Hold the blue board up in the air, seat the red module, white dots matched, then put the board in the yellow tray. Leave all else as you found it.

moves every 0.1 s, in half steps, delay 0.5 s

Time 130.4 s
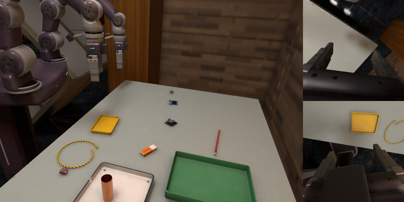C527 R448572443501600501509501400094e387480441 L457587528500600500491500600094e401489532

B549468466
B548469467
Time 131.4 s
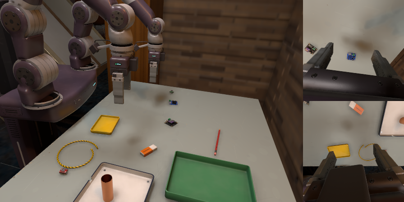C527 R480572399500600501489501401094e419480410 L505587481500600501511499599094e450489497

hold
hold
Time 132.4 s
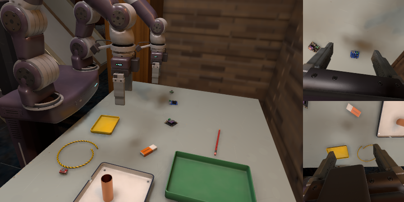C527 R480572399500600501489501401094e420480409 L506587481500600500511500599094e452489496

R580496524494518468500
R574496521495516470500
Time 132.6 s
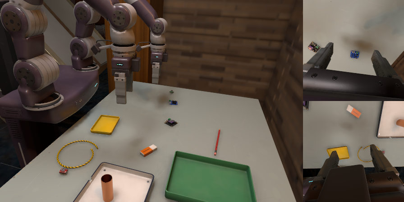C527 R483572400504600500486500401055e420481410 L506587481500600500511500599094e452489496

R545494513496508480500
R514496507
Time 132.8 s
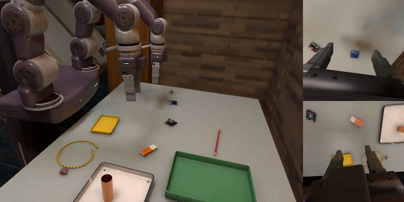C527 R492572402514599496481499402056e423481410 L506587481500600500511500599094e452489496

R501496503500500496500
hold
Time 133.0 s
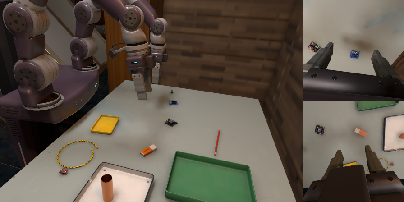C527 R501572405525597492474499404056e426482411 L506587481500600500511500599094e452489496

R498498499
R496500498500502500500
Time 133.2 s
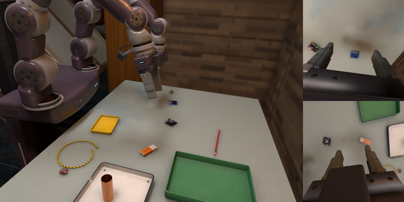C527 R506572407531595490470499405056e428482412 L506587481500600500511500599094e452489496

R482502496499512497500
R463506488496522494500
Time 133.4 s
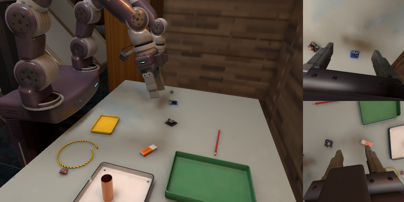C527 R507571407532594490470500405056e427482412 L506587481500600500511500599094e451489496

R446510482494534490500
R433514478493544487500
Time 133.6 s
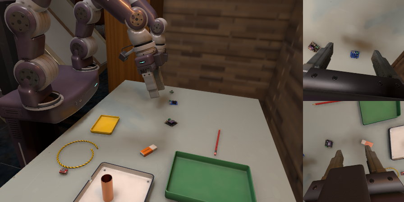C527 R507571407533594490470500405056e427482412 L506587481500600500511500599094e452489496

R427514477491548487500e456494503
R427514477490548488500e466494501
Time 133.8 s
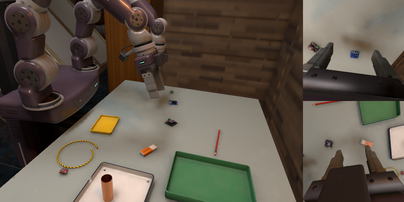C527 R505572406533594488466500406056e426482412 L506587481500600500511500599094e452489496

R427516477489548490500e477494502 Le503500499
R423516475488550492500e484496501
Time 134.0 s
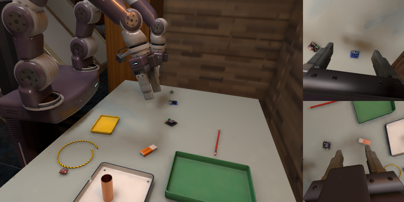C527 R500573404534592482455499411056e421482412 L506587481500600500511500599094e452489496

R423514475488550492500e487502500
R427514477488546492500e493504501
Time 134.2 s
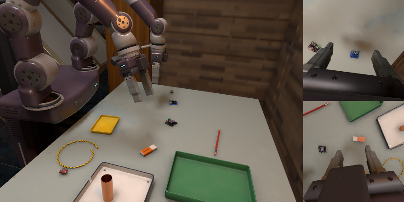C527 R492575402535590473440500420056e416481413 L505587481500600500511500599094e452489496

R438512480489538495500e499504502
R452508485493530496500e504504502
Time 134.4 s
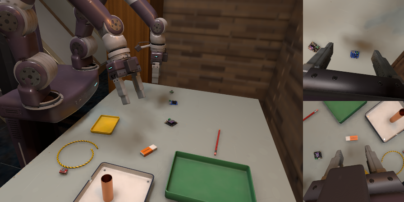C527 R484577399533587464426500433056e413480413 L506587481500600500511500599094e452489496

R473504491496518498500e504502502
Re504500500
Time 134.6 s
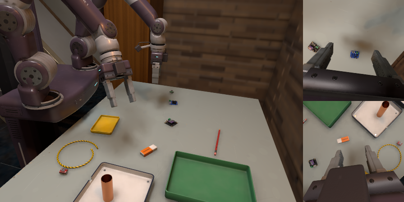C527 R475579396528585454415500448056e411480413 L506587481500600500511500599094e452489496

hold
hold
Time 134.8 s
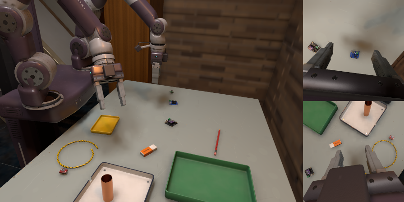C527 R468580394523582447408500461056e410481413 L506587481500600500511500599094e452489496

R491504496504514500500 L506502501497512487500
R481510488509528500500 L514504503496524473500
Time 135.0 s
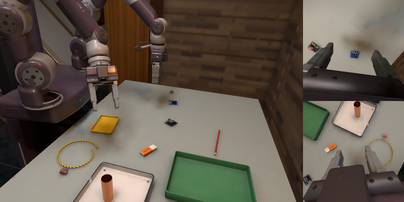C527 R465581393520581445405501468056e410481413 L506587481500600500511500599094e452489496

R473514482513540497500 L520504505497536461500
R470516479515550496500 L524504505497546452500
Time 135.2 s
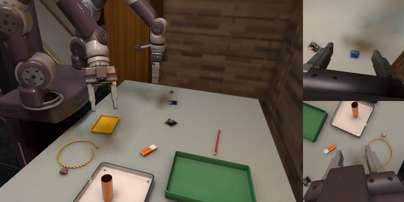C527 R465581392519581444405501468056e411481413 L506587481500600500511500599094e452489496

R469516478517554497500 L527502504502548447500
R469516478515554496500 L528500507509546446500
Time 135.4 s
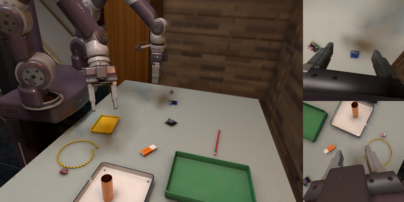C527 R465581392517582445404501472056e411481413 L506587481504600499515500599094e451489496

R471514481513548496500 L523498507513542453500e475510510
R477512484513542497500e515498492 L516496504513538462500e461532512
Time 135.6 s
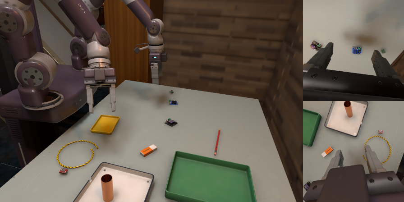C527 R462583390509584447401503487056e413481413 L509588481518598497528498596094e447488498

R479512485513538497500 L513498502514536467500
R479512485511538496500 L513498504517536470500e477528511
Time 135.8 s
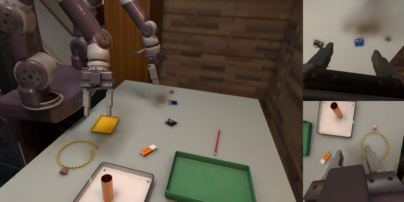C527 R459585387499588452400504508056e415481412 L512589482535593492544491589094e443487499

R478512487509538496500 L512498504521536472500e502508505
R480514486510542494500 L512498504525540472500e513502502
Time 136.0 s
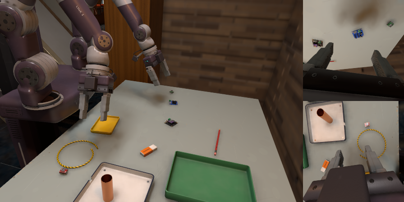C527 R456587385492590458404504527056e415482412 L515589483550586489555478580094e441488500

R478516482509548491500e504504484 L513500504529548470500e525498504
R475516479508552488500e497506483 L512500504531552469500e538498505
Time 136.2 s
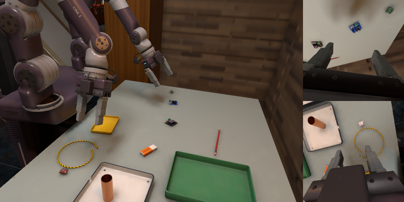C527 R454588383487592464409504542056e417481410 L516589483559579486562466571094e436493501

R475516479509554487500e495506484 L513500502534554468500e543500508
R477516479507556486500 L513500502535554466500e541508512
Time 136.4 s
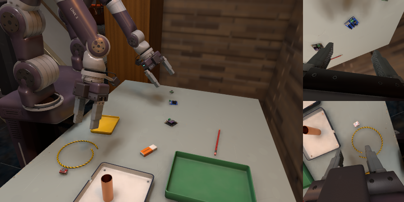C527 R451590382484594470416503555056e419481409 L518588483565574483567454558094e436493502

R477516479505556485500 L513504502534554468500
R478514478504554484500 L511504501532554467500
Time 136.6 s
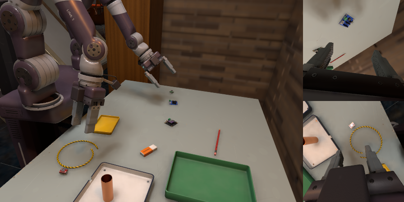C527 R449592379482596477428503569056e420481407 L519589483570569478570441540094e439493502

R478516478504554484500 L511504501531554464500
R478520478504554484500 L511504501530554463500
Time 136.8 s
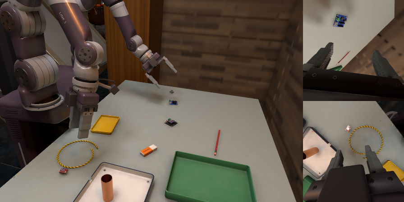C527 R446594377483597485444503583056e419482405 L521588483572563472568429516094e443493503

R480528477504554482500 L511506501528554462500
R483536480504546487500 L509508500527552460500
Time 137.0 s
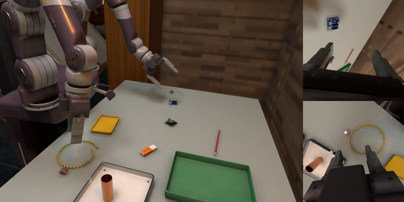C527 R444596374486599491464503593056e419482403 L522589483573558465560420492094e447495505

R490546488502526492500 L509510500527552460500
R496544496499510497500 L506512501524554461500
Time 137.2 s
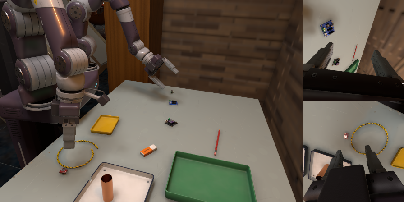C527 R442598371491599495485503599056e418483401 L524590483572553456545415471094e451498508

R497524501 L506512501522554460500
L505514503521554457500
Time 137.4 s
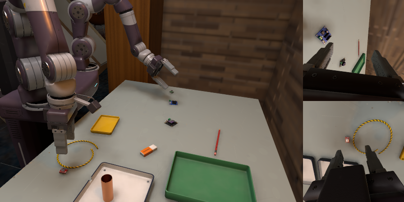C527 R440601368497600499506501600056e418484397 L525590483569549447524415454094e454501511

R499498502 L504514502521554457500
L502516501521554459500
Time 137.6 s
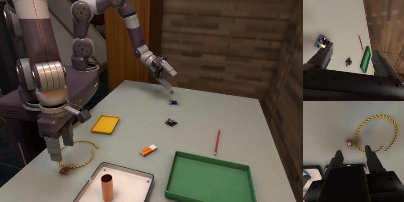C527 R439606367500600501517499598056e420486392 L526592483565544438501418442094e458505514

L502518501521554459500
L501518503519554458500
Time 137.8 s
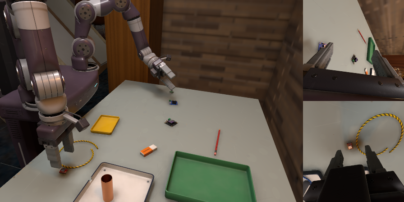C527 R438609367500600501519499598056e422488389 L527593483557541429476426438094e462509518

L499518502518554460500
L499520502520554461500
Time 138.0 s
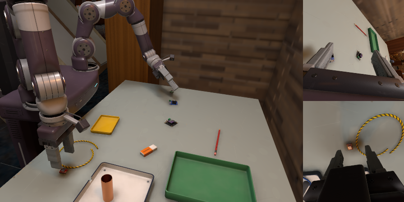C527 R438609367500600500519500598056e422488389 L528595483548538421451437440094e466514520

L500522504520556461500
L500520504516552463500
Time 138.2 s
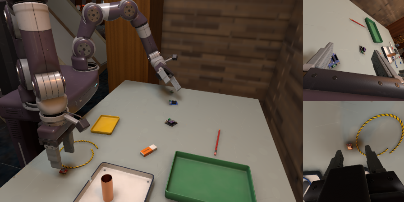C527 R438609367500600500519500598056e422488389 L528597483536538415430451448094e470518523

L498516504514542471500
L498512504511528479500
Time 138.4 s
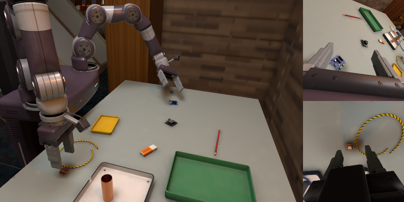C527 R438609367500600500518500598056e422488389 L528599484524540411414467462094e474522524

L499504502505512489500
hold
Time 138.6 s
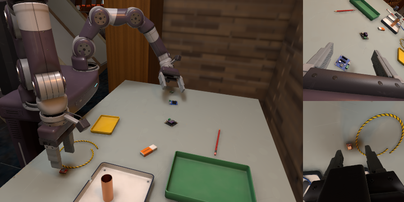C527 R438609367500600500518500598056e422488389 L528602484511544411403484480094e477527524

L498498499500500500500
hold
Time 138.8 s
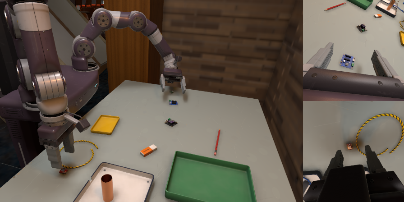C527 R439609367500600500518500598056e422488389 L528604485501548412400496497094e480529523

hold
hold
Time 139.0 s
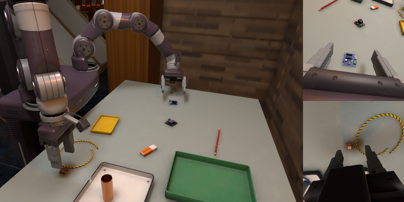C527 R438609367500600500518500598056e422487389 L528605485498550413400500503094e480530523

L497496501
R497498501
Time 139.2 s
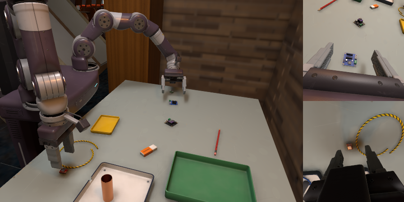C527 R438609367500600500518500598056e422487389 L528605485498550413400500503094e480530523

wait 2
R498498499500500500460 L500518491500500500460
R499502497500500500460 L500536482502502501500
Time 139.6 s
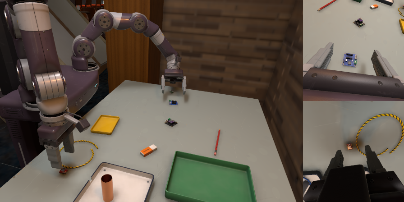C527 R438609367500600500518500598056e422488389 L528605485498550413400500503094e480530523

R501520489500496500461 L501540480
R503538481500492500500 L501536485
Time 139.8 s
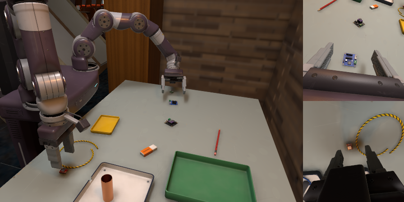C527 R438609367500600500518500598056e422487389 L528605485498550413400500503094e480530523

R501538485 L500530491
R498528495499498497500 L497522496
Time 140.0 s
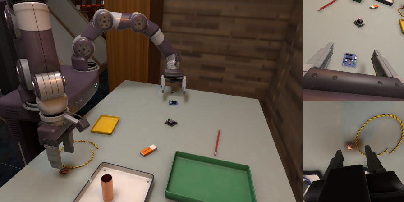C527 R438609367500600500518500598051e422487389 L528606484498550413400500503090e481531523

R497516501 L497512501
R497508501 L497506501
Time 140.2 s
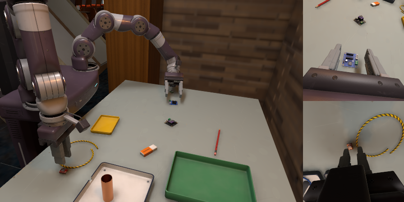C527 R439611366500600500517500599012e423489387 L529611482497550414400500504054e482535522

L499502502
hold
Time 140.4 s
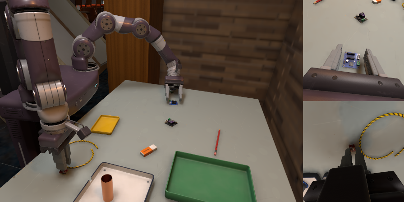C527 R439616364499600500515500599012e426492382 L529615481497550414400499504054e483537521

hold
R499506502499500502487 L498502499502500501460
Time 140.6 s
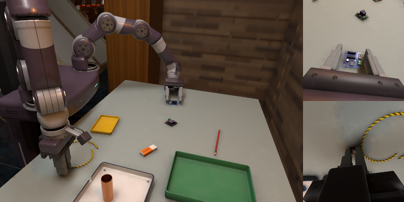C527 R439618364500600500515500599012e427493381 L529617481497550414400500504054e484538521

L498502499502500501460
L498502499502500501460
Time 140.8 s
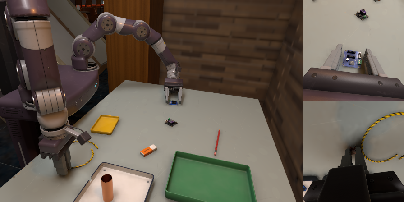C527 R439618364501600500515500599013e427493380 L529617481497550413400500504054e484539521

hold
hold
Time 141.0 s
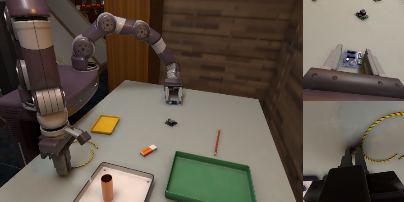C527 R439618364501600500515500599013e427493380 L529617481497550413400500504054e484539521

hold
hold
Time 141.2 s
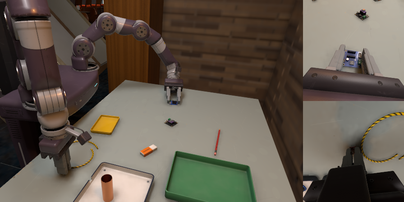C527 R439618364500600499515501599008e427493381 L529617481497550414400500504041e484539521

hold
R497482501 L497480501
R500458504500498500500 L495458497500502500500
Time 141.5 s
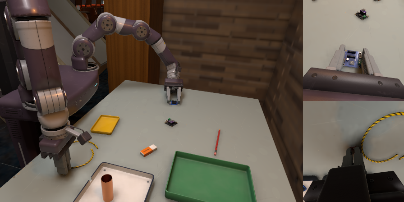C527 R439618364500600499515501599007e427493381 L529617481497550414400500504041e484539521

R508442520500482500500 L479440483500514500500
R516440539502466501500 L460436464499526502500
R525452553503454499500 L446450446499536502500
R531470558503448499500 L437466437498544499500
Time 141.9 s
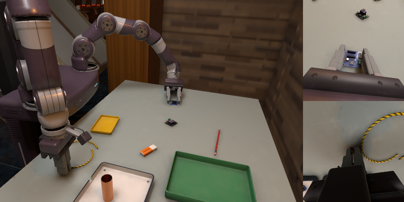C527 R439617364500600500515500599007e426492382 L529617481497551414400500504041e483537521

R533478559503446499500 L433474433497548501500
R530478560503446499500 L430474434499550502500
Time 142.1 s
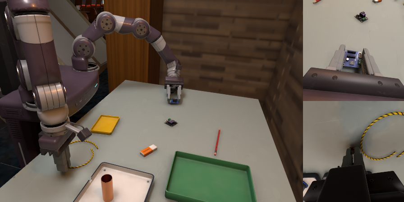C527 R440612365500600499512501599007e423488388 L528611480496551414400500505041e482533520

R530476562503446499500 L429474436499550502500
R530476562503446499500 L429474436497548501500
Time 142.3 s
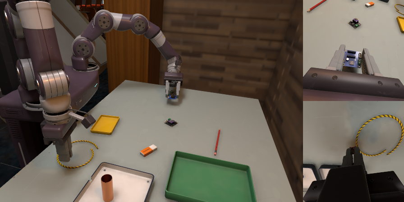C527 R442605369500600499497501600007e421485396 L523604475486551415401500516041e481528516

R531478563504446500500 L431474437498548499500
R532478561504446500500 L433474437500548500500
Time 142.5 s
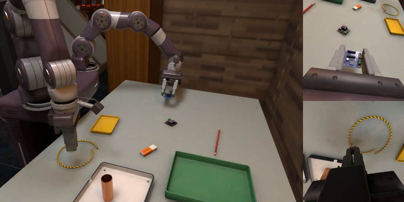C527 R446603376500600499477501597007e420484400 L516601468472551419406500533041e481527510

R532476561503446499500 L435476438499548502500
R531476563503446499500 L436476441499546502500
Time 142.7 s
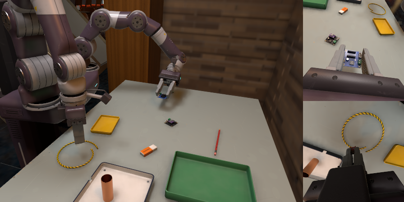C527 R449600383500600498457501590007e418483404 L509599461457551425413500550041e481526504

R531476563503446499500 L446480451499538502500
R530478560504446500500 L462484465499528502500
